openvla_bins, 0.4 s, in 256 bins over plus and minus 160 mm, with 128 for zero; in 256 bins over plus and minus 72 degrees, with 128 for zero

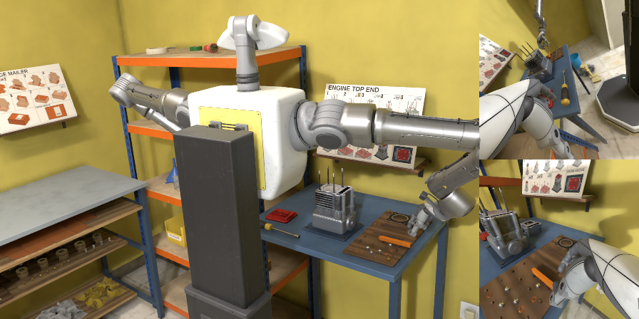R 565 237 1519, -47 77 44, 32 -32 89, 11, tips 17 31 122, 18 70 123, 7 47 80, -11 44 71. L -55 148 1818, 8 95 31, -93 -5 36, 74, tips 9 10 133, 16 -112 134, 6 -47 81, -11 -43 72. Base. Camera 817, -8 -95 -31

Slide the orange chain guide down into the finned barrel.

143 149 122 132 150 141 26 128 128 128 128 128 128 128 128 128 128 128 128 128 128 128 128 128 128 182 128 128 128 128 128 128 128 128 128 128 128 128 128 128 128
